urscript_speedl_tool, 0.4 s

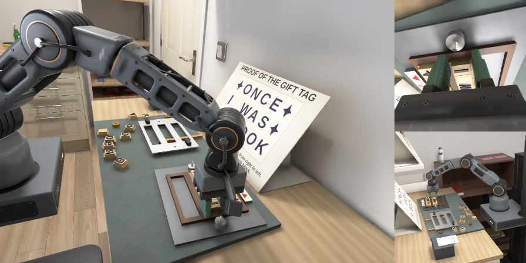R 70 379 393, 0 100 0, -95 0 -32, 37. Base. Camera 421, 4 45 89, 100 -8 0

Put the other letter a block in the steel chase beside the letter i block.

speedl(in_tool([-0.004, 0.000, -0.054, 0.00, 0.00, 0.00]), a=5)
rq_move(163)
set_base([0.000, 0.000, 0.000])
